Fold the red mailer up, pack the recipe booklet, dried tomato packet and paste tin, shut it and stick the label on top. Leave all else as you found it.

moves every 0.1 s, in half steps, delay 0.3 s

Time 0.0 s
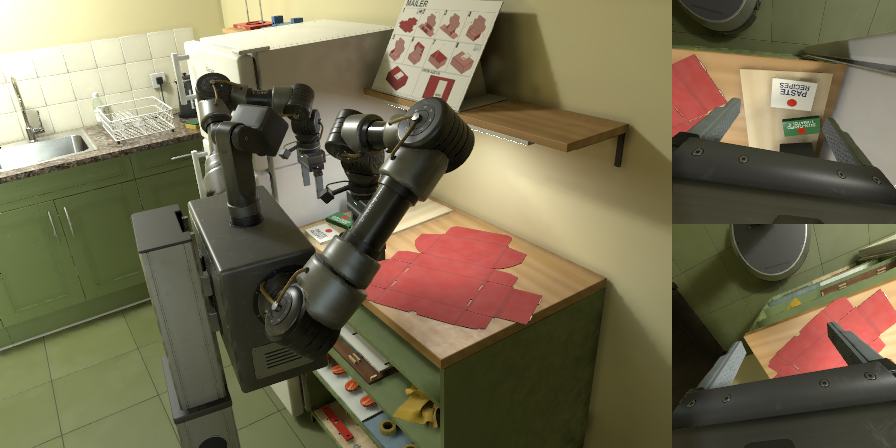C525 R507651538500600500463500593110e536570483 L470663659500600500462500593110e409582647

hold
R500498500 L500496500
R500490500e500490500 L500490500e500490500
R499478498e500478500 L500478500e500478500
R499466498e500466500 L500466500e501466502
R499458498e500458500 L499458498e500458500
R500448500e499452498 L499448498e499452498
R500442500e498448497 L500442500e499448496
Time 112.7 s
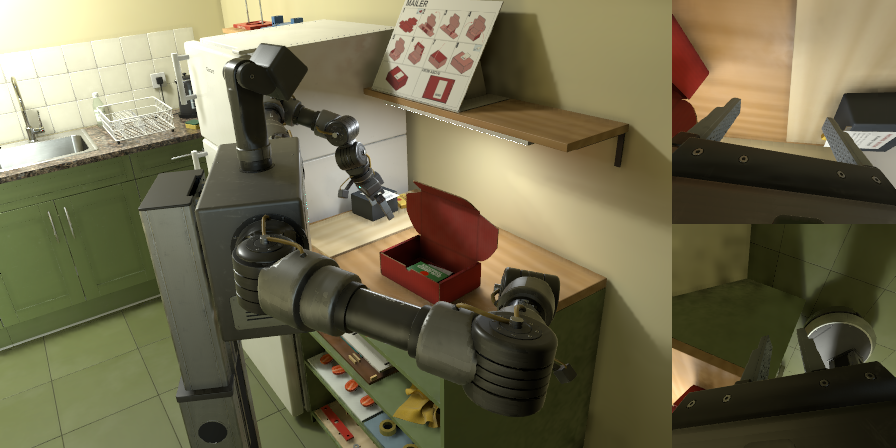C525 R572697464512596525452528417035e544614391 L522683657539591517463498593110e443593667

Le515464494
L501496502504500502500e518472497
L503486508509498506500
L507478512515498506500
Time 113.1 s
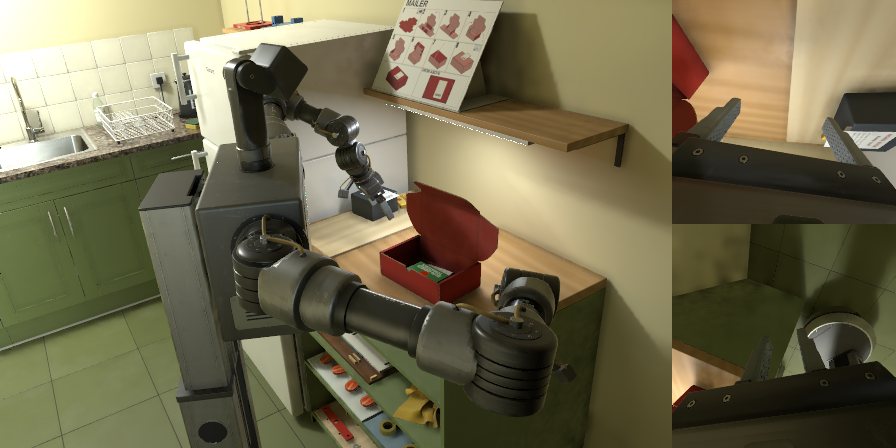C525 R572697464512596525452528417035e544614391 L522683657539591517463498593110e446587666

L509474516518498507500
L509474516519498508500
L509476516517498510500
L509474518519498508500e532544509
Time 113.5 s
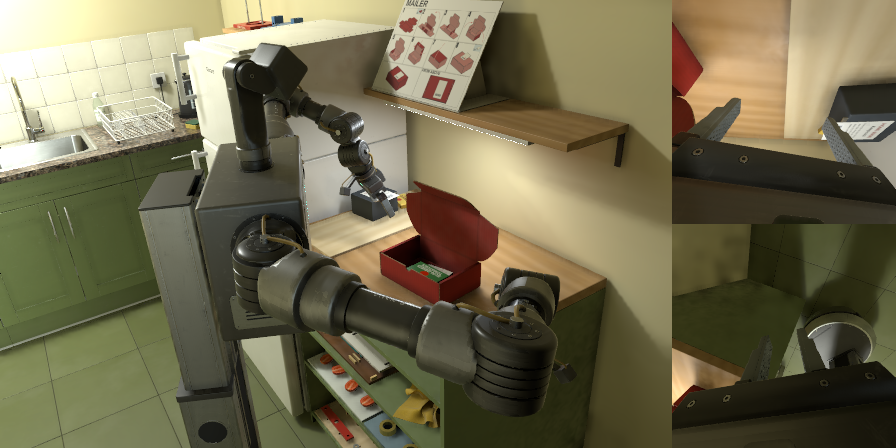C525 R572697464512596525452528417035e544614391 L523679659535590525463489592110e450587667

L507474520519498508500e536530505
L510476527518498507500e534514502
L522486553514498505500
L536494578
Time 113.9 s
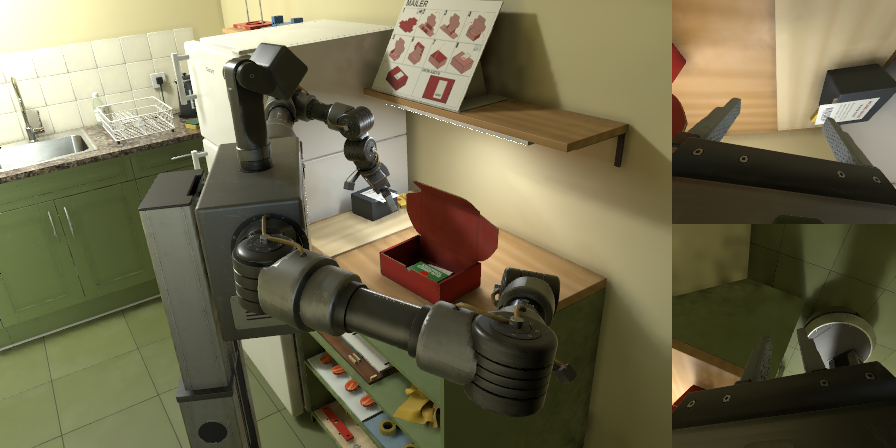C525 R572697464512596525452528417035e544614391 L525674662530588536463476590110e456595668

L539510586499498498500e485532504
L537522580492500493500e484520502
L537528580488502491500
L542530589487502490500
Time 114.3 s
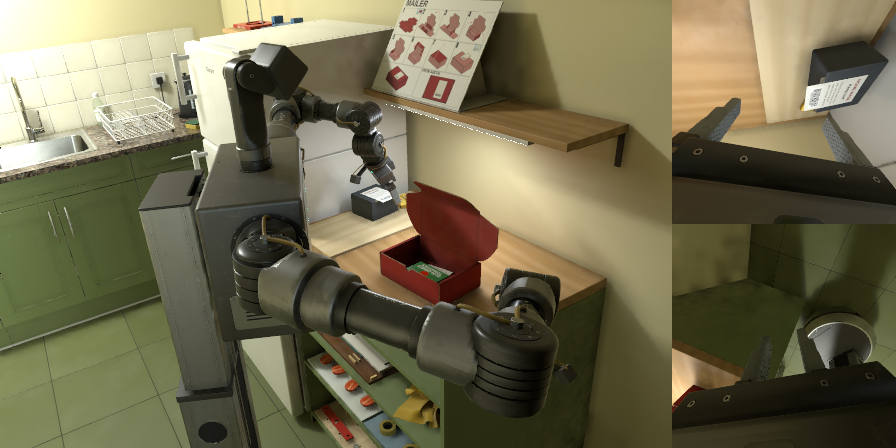C525 R572697464512596525452528417035e544614391 L530673674527587541462471588110e457599669

L549532606484502489500
L554536615484502489500
L549540616483500490500
L532546593483500498500
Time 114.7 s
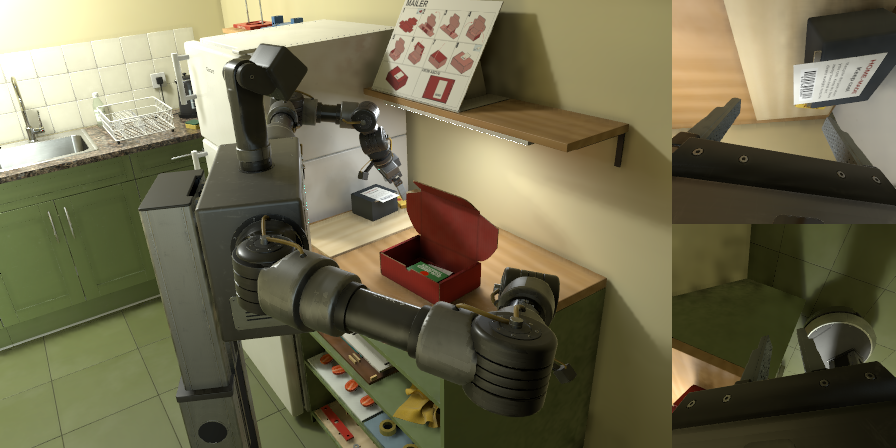C525 R572697464512596526452528417035e544614391 L537679691532589533462481590110e456604669

L516546571484500505500
L506542555484500509500
L502536543487500510500
L501528532490500510500
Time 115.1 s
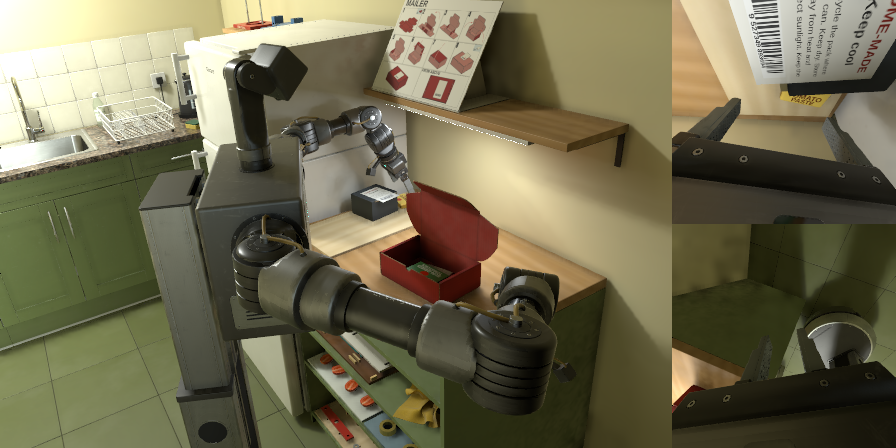C525 R572697464512596525452528417035e544614391 L543688710534592521462493592110e466625667

L498522527494500509500
L499510536
L496508541499498506500e573462480
L494514515495500506500e560462483
